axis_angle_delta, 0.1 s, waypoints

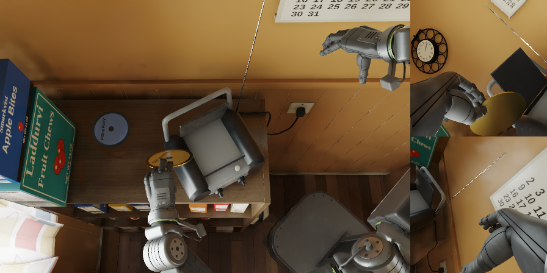R 411 10 389, 0 0 -100, 100 0 0, 81, tips 13 -10 103, 18 89 104, 3 90 105, -11 90 102, -24 88 86. L 556 398 218, 56 -43 -71, -55 45 -70, 0, tips 13 -35 103, 20 -45 105, 6 -45 104, -9 -36 47, -18 -35 42. Camera 332 474 1056, 24 -22 -95, -71 -71 -2

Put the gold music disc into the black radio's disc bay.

right position: 0.0 0.1 0.0; rotation: 0.67 -0.75 -0.01 0.1
left position: -2.2 -5.7 0.6; rotation: -0.13 0.01 -0.99 2.7; thumb: 0.0 -0.8 -0.3; index: -0.2 0.6 -0.3; middle: -0.1 0.7 -0.4; ring: 0.0 0.0 0.0; little: 0.1 0.0 0.1
